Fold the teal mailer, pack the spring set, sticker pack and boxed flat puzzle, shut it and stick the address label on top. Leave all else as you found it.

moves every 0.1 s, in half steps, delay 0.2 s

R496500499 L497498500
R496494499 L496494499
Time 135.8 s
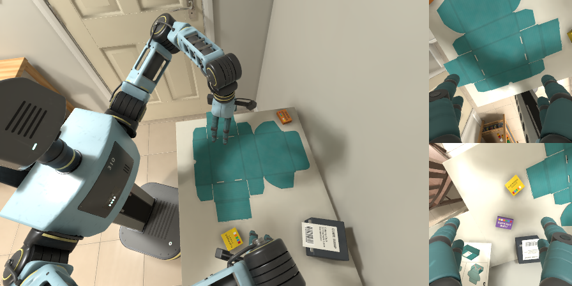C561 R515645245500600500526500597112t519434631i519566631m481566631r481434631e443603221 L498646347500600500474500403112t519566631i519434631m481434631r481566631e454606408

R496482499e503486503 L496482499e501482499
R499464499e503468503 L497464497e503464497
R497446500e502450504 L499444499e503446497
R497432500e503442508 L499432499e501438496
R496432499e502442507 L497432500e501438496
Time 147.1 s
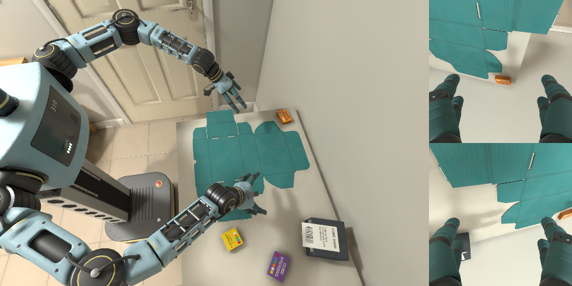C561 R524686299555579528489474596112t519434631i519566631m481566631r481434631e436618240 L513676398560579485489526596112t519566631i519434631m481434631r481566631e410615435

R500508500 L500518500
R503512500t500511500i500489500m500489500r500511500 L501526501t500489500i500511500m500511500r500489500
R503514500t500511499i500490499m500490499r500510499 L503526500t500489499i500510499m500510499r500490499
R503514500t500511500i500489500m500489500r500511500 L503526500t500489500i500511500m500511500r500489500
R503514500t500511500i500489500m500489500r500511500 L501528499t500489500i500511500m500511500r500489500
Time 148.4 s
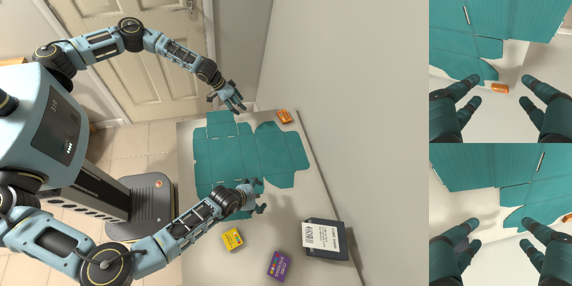C561 R526693299555579528489474596055t519464631i519535631m481535631r481465631e437622243 L515688399559579486489526596054t519536631i519466631m481466631r481534631e413621431

R503514500 L500528500
R503514500 L500526500
R503514500 L501526501t500501500
R501512501m500501500 L501526501500498500500
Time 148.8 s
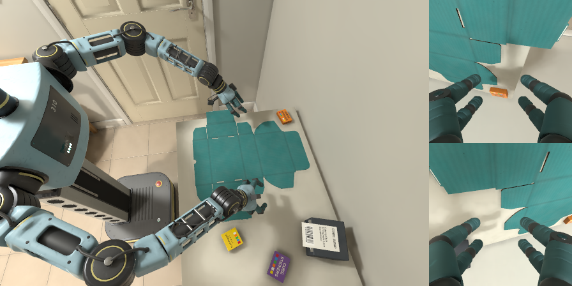C561 R527695299554579528489474596056t519464631i519536631m481536631r481464631e438623244 L515693399559580486489526596056t519536631i519464631m481464631r481536631e414623430

R499508501500498500500 L500518500
R497504500
hold
hold
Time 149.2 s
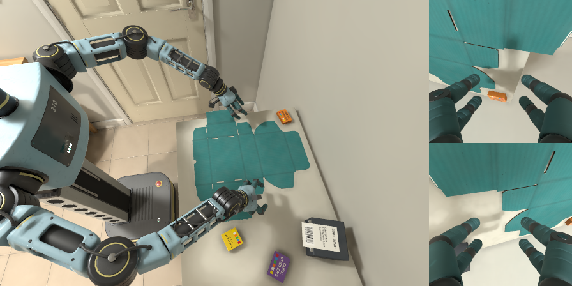C561 R528697300554579528489474596057t519463631i519537631m481536631r481463631e438625246 L516697399559580486488526596058t519537631i519463631m481463631r481537631e415626428

hold
R499516499 L499516499
R500532500 L500534500e508516480
R499544501 L500546500e509524476
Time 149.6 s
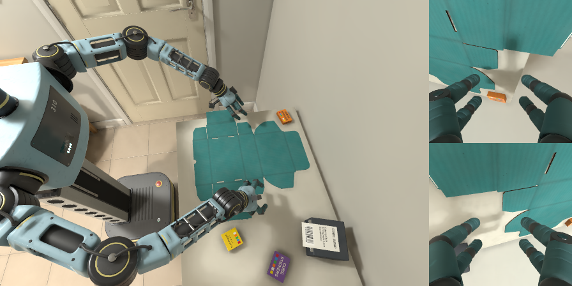C561 R528698299554579528488474596057t519463631i519537631m481537631r481463631e438625246 L516698399559579486488526596058t519537631i519463631m481463631r481537631e415626428

R499546501 L500544500e509524476
R496538502 L497536500e508522480
R493526499 L493526499
R480514498 L480514498
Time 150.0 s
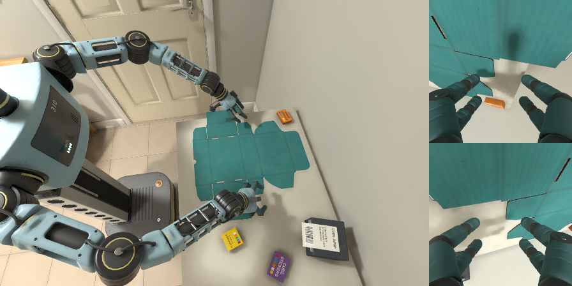C561 R529705300554579528488474596057t519463631i519537631m481537631r481463631e438628248 L517705399559580486488526596058t519537631i519463631m481463631r481537631e416629425

R465508497 L464506494
R439506492 L439502492
R418506488t501498500e477482440 L418500488
R401506486t501497501e468482429 L401500486
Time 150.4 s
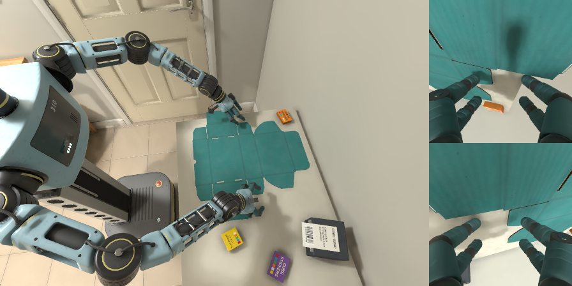C561 R526707299555579528488475596055t518465631i519537631m481537631r481463631e438629247 L514707399559579486488525596057t518537631i519463631m481463631r481537631e415630425

R389506487 L391500485
R385504485t502496501 L386500484
R384506487t502496500 L385500482
R385504485t502496500 L385500482
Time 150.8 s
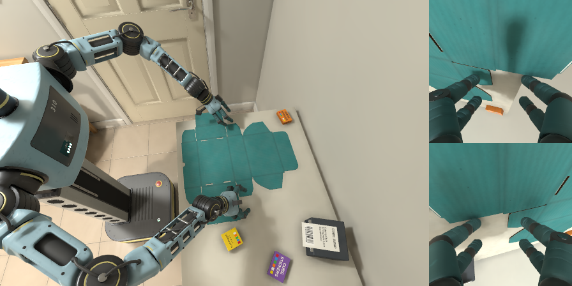C561 R513706297555579527488475596055t518465631i519537631m481537631r481463631e433626237 L501707397559579487488525596057t518537631i519463631m481463631r481537631e408627436

R386506487503498503500t502496500 L386498484499498501500
R385506485t502496500 L385498485
R389506487 L389498487e442498533
R403506489 L405500487
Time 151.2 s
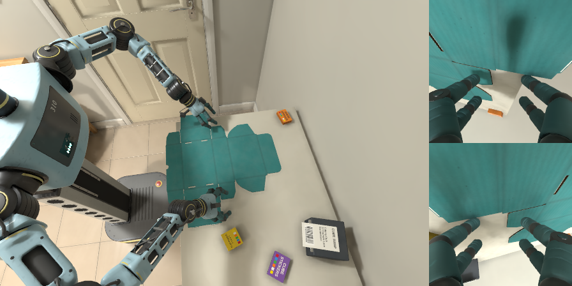C561 R495706295555579528487475596057t518463631i519537631m481537631r481463631e425627225 L482707395559579487488525596057t518537631i519463631m481463631r481537631e397628445

R425506490 L425500490
R452506493 L454500493
L477500495500500500500
hold
